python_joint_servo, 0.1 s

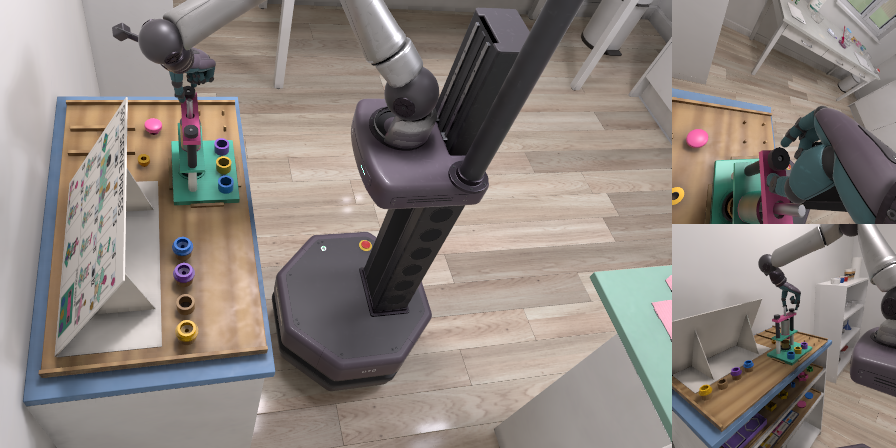R joints 34 46 51 85 -58 99 147, 522 -116 227, 0 -1 -100, -51 -86 1, 24, tips 15 20 124, 15 74 125, 7 43 71, -10 40 62, -21 39 56. Torso joints 728. Base. Camera 546 880 1116, -25 -55 -79, -97 19 17
arm.servo_j([0.585, 0.800, 0.895, 1.476, -1.019, 1.724, 2.567])
arm.gripper.move(0.024)
arm.move_thumb(0.015, 0.020, 0.124)
arm.move_index(0.015, 0.074, 0.125)
arm.move_middle(0.007, 0.043, 0.071)
arm.move_ring(-0.010, 0.040, 0.062)
arm.move_little(-0.021, 0.039, 0.056)
torso.move(0.728)
base.move(0.000, 0.000, 0.000)

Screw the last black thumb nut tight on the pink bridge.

arm.servo_j([0.596, 0.787, 0.904, 1.504, -1.043, 1.699, 2.526])
arm.move_middle(0.007, 0.043, 0.073)
arm.move_ring(-0.010, 0.040, 0.065)
arm.move_little(-0.021, 0.040, 0.058)
